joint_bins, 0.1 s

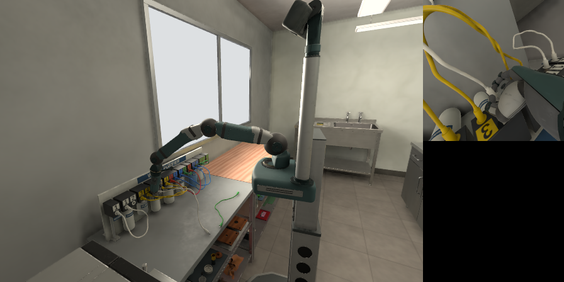R joints -11 70 56 44 -90, 724 99 172, 26 -56 -78, -5 81 -59, 1, tips 18 36 106, 22 59 108, 7 46 62. Torso joints 794. Base. Camera -6 1002 768, 37 -90 -25, -93 -37 -4

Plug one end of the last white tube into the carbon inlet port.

128 128 127 128 128 0 128 128 128 128 128 128 128 128 128 128 128 128 128
